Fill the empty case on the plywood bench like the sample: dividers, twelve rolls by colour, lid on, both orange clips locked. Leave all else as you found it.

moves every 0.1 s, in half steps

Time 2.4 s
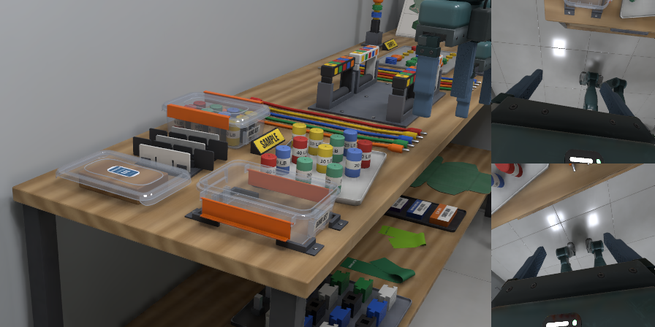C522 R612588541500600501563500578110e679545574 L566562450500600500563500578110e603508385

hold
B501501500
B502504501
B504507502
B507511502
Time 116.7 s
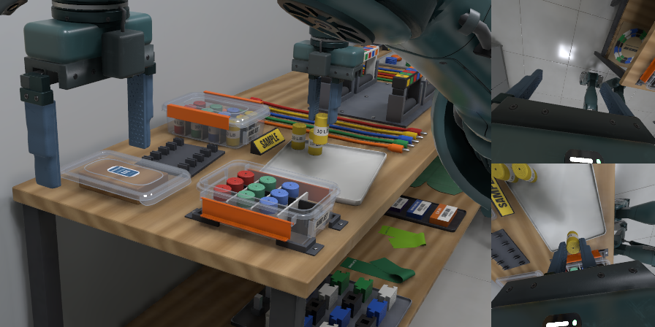C522 R539590521500600500586500448024e609522551 L470562392500600500552500585110e514508332

R471502404e434482479
R469500405e431484474
R470500407e431484469
R472500406e427486462
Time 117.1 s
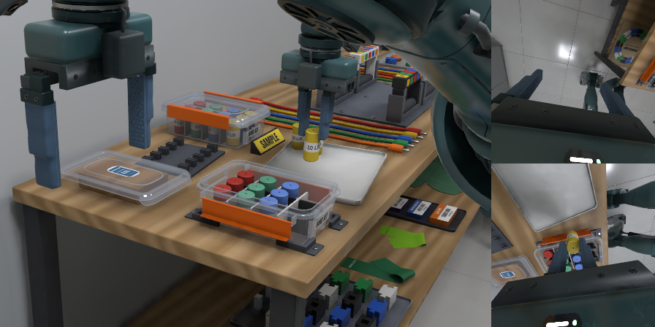C522 R534591503500600500586501448024e594519545 L470562392500600500552500585110e514508332

R472500406e428488460
R469500405e429490454
R470500407e431492449
R472504411e435496447
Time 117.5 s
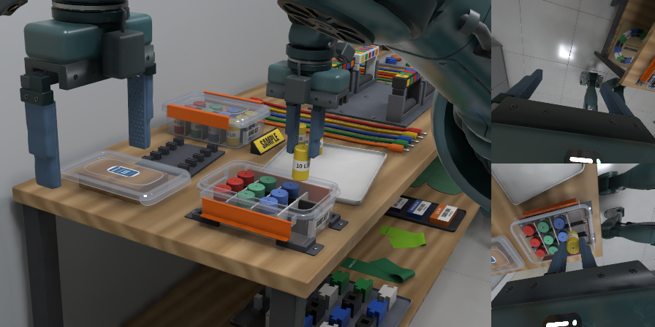C522 R527591480500600500586500448024e579516535 L470562392500600500552500585110e514508332

R478518430e447504458
R486530458e465512474
R495524482
hold
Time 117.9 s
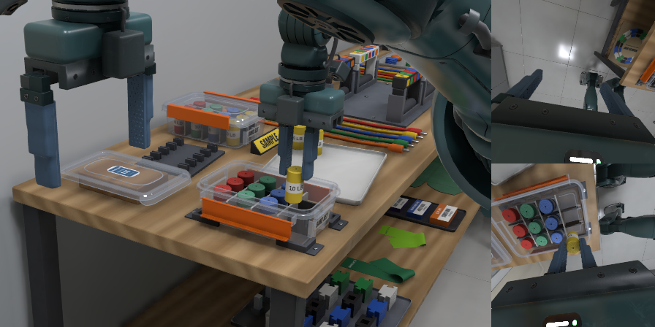C522 R524596472500600500586500448024e570518528 L470562392500600500552500585110e514508332

R500500500
hold
R500504500
R500520500
R500538500
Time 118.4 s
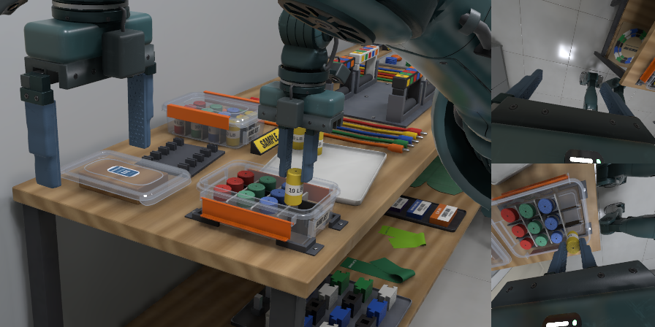C522 R524596472499600500586501448024e570519528 L470562392500600500552500585110e514508332

R500548500
R499550498
R502544499
R500534500500500500507
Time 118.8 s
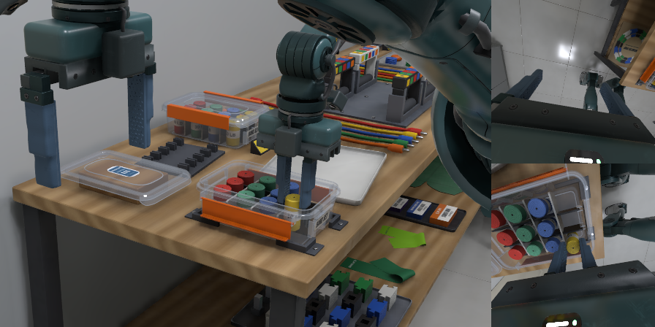C522 R524607472500600500586500448024e567524527 L470562392500600500552500585110e514508332

R501518502
hold
hold
hold
hold
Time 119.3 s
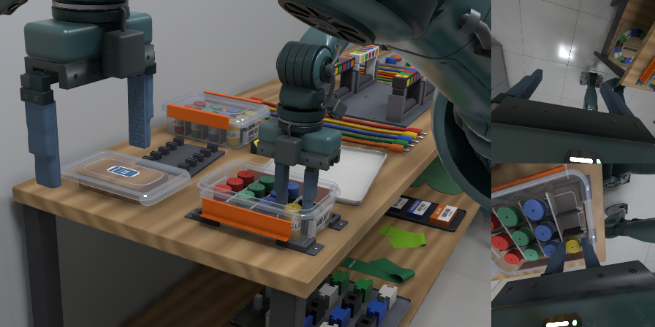C522 R524610472500600500586501448031e566525527 L470562392500600500552500585110e514508332

R500470500
R500442504498498501500
R508444535500488500500
R514466568500474500500e553482542
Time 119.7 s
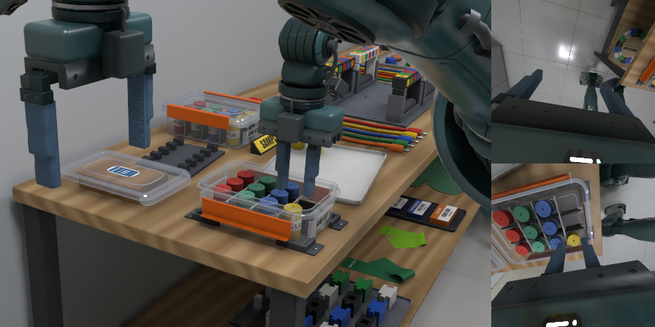C522 R525601475499600500587501452031e571521530 L470562392500600500552500585110e514508332

R518486588500466500500
R521498593500464500500
R522502595500464500500
R521502598500464500500
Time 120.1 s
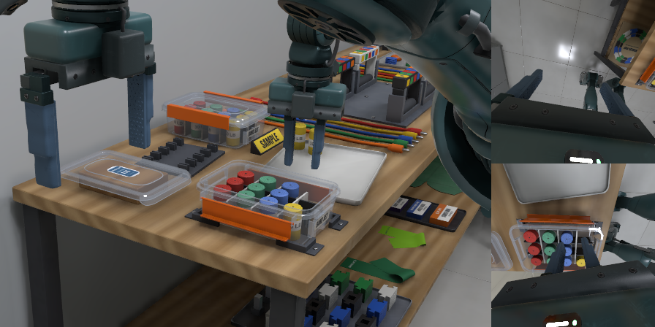C522 R529599495499600499597501476031e585522541 L470562392500600500552500585110e514508332

R520502596502464499500
R520504596502466499500
R521504598500470500500e563512527
R523504601500478500505e560510522
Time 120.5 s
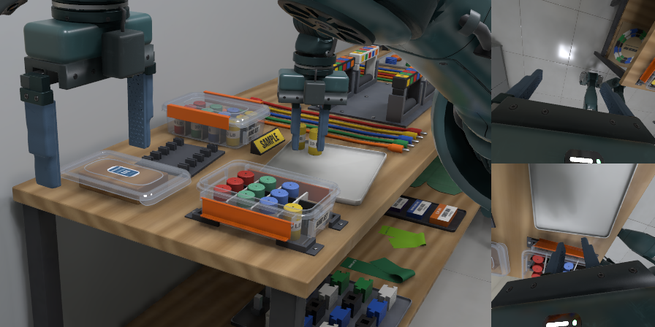C522 R534600516500600499600500500031e599526549 L470562392500600500552500585110e514508332

R522504602e558512519
R522508602503496501504e552514515
R522508602
R522508602500500500504
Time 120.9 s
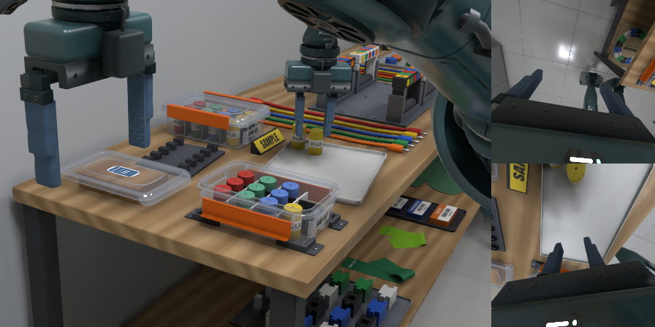C522 R538601538499600500600501506041e611529553 L470562392500600500552500585110e514508332

R522508602
R522506599
R517504582
R513504561
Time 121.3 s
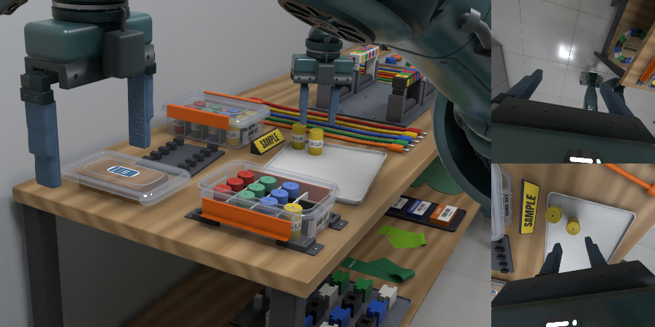C522 R542602557499600499600501505045e617533554 L470562392500600500552500585110e514508332

R507502533
hold
R500500500
R500500500
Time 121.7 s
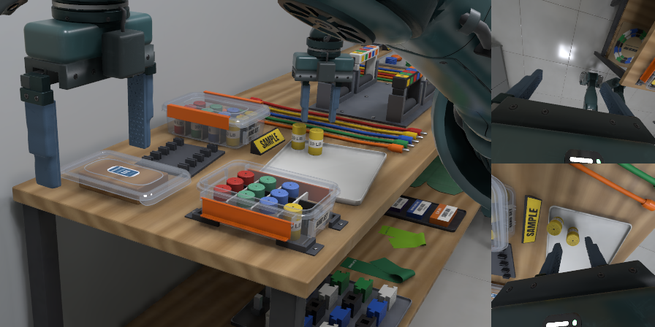C522 R544603563500600499600501506045e617533554 L470562392500600500552500585110e514508332

R500502500502500499496
R500518500e493498499
R499534498
R497534499
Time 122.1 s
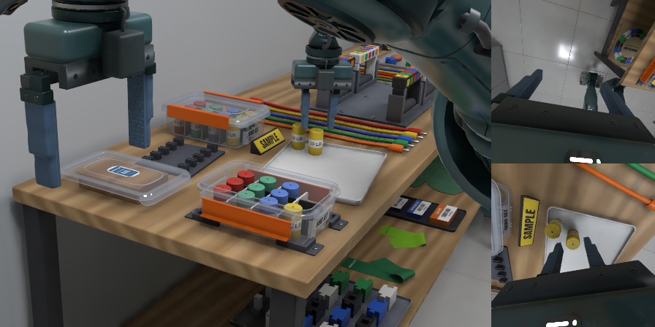C522 R543607563500600500600500506041e616533554 L470562392500600500552500585110e514508332

R500528500
R500516500
hold
hold
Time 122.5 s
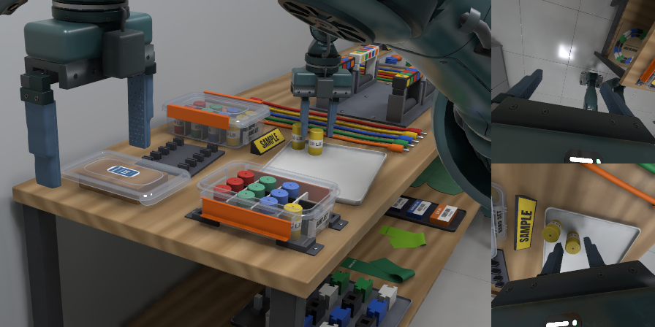C522 R543610563500600500600500506041e616535554 L470562392500600500552500585110e514508332

R500498500500500500482
hold
hold
hold
